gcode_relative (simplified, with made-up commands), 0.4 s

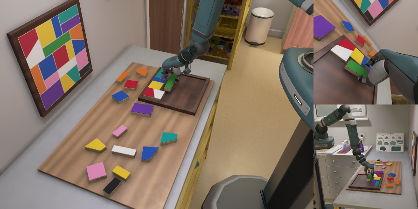R 471 -314 68, -6 -14 -99, 89 -45 1, 13, tips 16 28 123, 16 66 125, 6 45 65. Base. Camera 492 621 746, 3 -75 -66, -100 -5 0

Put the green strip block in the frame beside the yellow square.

G91 G1 X-0.1 Y2.1 Z-15.5 A-0.5 B0.3 C0.8 S0.0
